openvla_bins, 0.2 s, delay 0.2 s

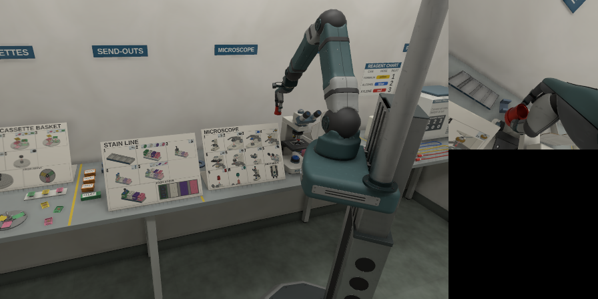R 285 -219 1526, -3 90 44, -13 -44 89, 17, tips 15 24 124, 15 66 125, 7 45 63. Base. Camera 796, 3 -90 -43

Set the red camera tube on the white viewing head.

155 119 121 128 139 133 4 128 128 128 128 128 128 128 128 128 128 128 128
